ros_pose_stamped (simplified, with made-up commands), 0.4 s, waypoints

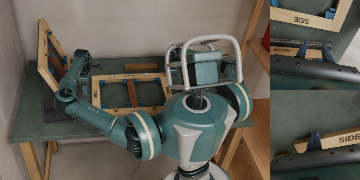R 535 -254 19, 0 0 -100, -93 37 0, 0. L 559 248 118, 0 0 -100, -92 38 0, 40. Base. Camera -540 575 1149, 65 -36 -67, -46 -89 4
right_pose: {position: {x: 0.5351, y: -0.2540, z: 0.0188}, orientation: {x: -0.561, y: 0.828, z: -0.003, w: 0.001}}
right_gripper: {position: 0.0000}
left_pose: {position: {x: 0.5594, y: 0.2482, z: 0.1177}, orientation: {x: 0.557, y: -0.831, z: -0.001, w: 0.001}}
left_gripper: {position: 0.0400}
base: {forward: 0.0000, left: 0.0000, turn_left: 0.000}

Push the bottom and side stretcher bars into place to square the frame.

right_pose: {position: {x: 0.5332, y: -0.2575, z: 0.0348}, orientation: {x: -0.561, y: 0.828, z: -0.002, w: 0.001}}
left_pose: {position: {x: 0.5594, y: 0.2482, z: 0.1177}, orientation: {x: 0.552, y: -0.834, z: -0.001, w: 0.000}}
